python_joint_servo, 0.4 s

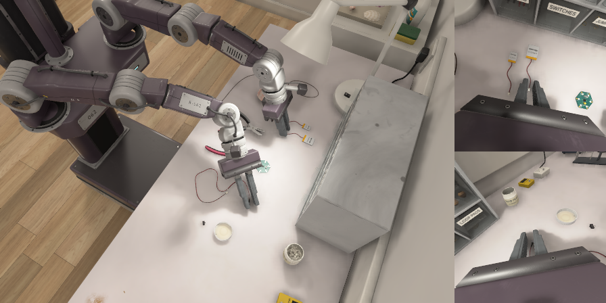R joints -24 81 32 -58 56 94, 707 -104 19, 60 -50 -62, -64 -77 0, 17. L joints -2 73 29 -1 56 3, 691 173 18, 36 0 -93, 1 -100 0, 14. Torso joints 519. Camera 788 -407 862, -23 43 -87, 88 48 1
right.servo_j([-0.413, 1.408, 0.561, -1.018, 0.970, 1.635])
right.gripper.move(0.017)
left.servo_j([-0.028, 1.277, 0.514, -0.014, 0.984, 0.046])
left.gripper.move(0.014)
torso.move(0.519)

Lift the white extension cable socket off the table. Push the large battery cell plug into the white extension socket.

right.servo_j([-0.437, 1.374, 0.641, -1.058, 0.910, 1.664])
right.gripper.move(0.013)
left.servo_j([-0.028, 1.278, 0.513, -0.014, 0.985, 0.046])
